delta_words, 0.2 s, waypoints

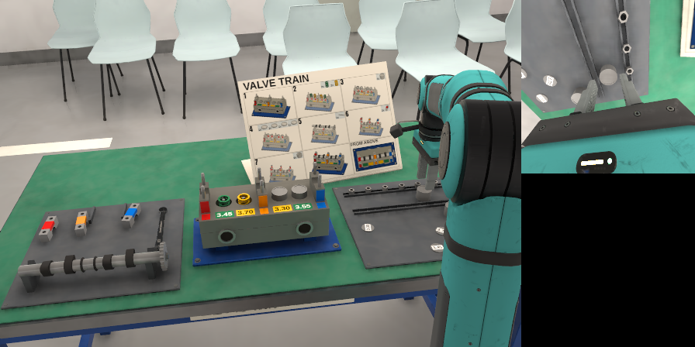R 376 657 992, 0 100 0, -10 0 99, 41. Camera 1500, -3 53 85, 100 5 0

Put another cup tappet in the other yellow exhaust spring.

R right 1 down 21 away 1 tipaway 0
